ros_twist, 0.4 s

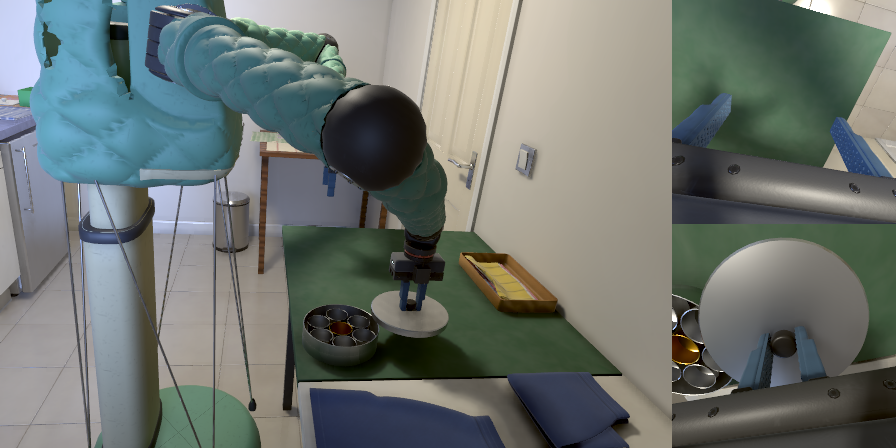R 576 -328 97, 1 0 -100, 100 0 1, 25. L 439 174 213, 0 0 -100, 0 100 0, 108. Base. Camera 226 -1238 646, 16 92 -36, 99 -14 9

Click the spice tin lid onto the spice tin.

right_twist: {linear: {x: -0.159, y: -0.009, z: 0.003}, angular: {x: 0.00, y: 0.00, z: 0.00}}
right_gripper: {position: 0.000}
left_twist: {linear: {x: 0.000, y: 0.000, z: 0.000}, angular: {x: 0.00, y: 0.00, z: 0.00}}
left_gripper: {position: 0.108}
cmd_vel: {linear: {x: 0.000, y: 0.000}, angular: {z: 0.000}}
